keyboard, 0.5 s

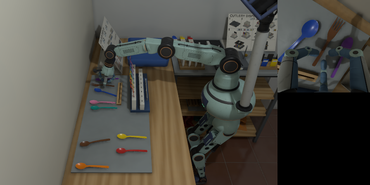R -209 1091 1379, -21 98 0, 6 1 100, 28, tips 0 -22 132, 19 11 132, -19 11 133. Base. Camera 1973, 1 65 76, 100 -2 0

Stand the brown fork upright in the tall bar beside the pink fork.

> f19 w1 x9 thumb 0 6 0 index -4 -2 0 middle 4 -2 0
